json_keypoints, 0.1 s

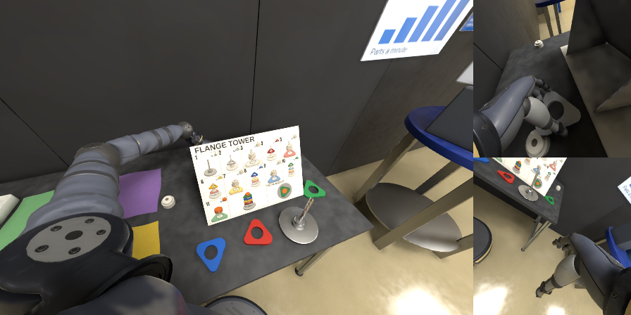R 283 -487 201, 0 0 -100, 77 64 0, 96, tips 15 -12 123, 21 106 124, 4 106 125, -13 107 122, -28 104 102. L 557 398 46, -17 -30 -94, -85 52 -1, 60, tips 15 7 125, 15 -91 125, 6 -44 63, -10 -42 56, -22 -41 51. Base. Head 30 42. Camera 123 43 586, 64 37 -67, 50 -87 0
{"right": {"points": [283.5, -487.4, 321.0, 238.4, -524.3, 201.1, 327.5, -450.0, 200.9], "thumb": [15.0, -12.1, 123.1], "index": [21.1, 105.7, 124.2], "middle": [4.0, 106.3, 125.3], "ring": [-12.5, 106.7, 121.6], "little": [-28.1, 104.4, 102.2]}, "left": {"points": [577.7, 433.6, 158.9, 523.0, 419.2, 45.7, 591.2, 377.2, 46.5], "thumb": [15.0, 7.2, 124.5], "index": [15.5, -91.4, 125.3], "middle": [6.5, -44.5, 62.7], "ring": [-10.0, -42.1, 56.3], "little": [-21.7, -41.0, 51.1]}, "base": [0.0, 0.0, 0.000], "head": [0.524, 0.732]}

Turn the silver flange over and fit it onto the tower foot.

{"right": {"points": [283.2, -488.0, 320.6, 238.1, -524.8, 200.7, 327.2, -450.5, 200.5], "thumb": [14.9, -12.0, 123.1], "index": [21.1, 105.6, 124.3], "middle": [3.9, 106.3, 125.3], "ring": [-12.6, 106.7, 121.6], "little": [-28.2, 104.3, 102.2]}, "left": {"points": [577.3, 450.3, 159.9, 529.1, 432.2, 46.8, 584.1, 398.3, 47.2], "thumb": [15.4, -23.7, 127.3], "index": [16.9, -59.0, 122.4], "middle": [6.5, -44.5, 62.6], "ring": [-10.1, -42.3, 56.2], "little": [-21.0, -40.2, 51.6]}}
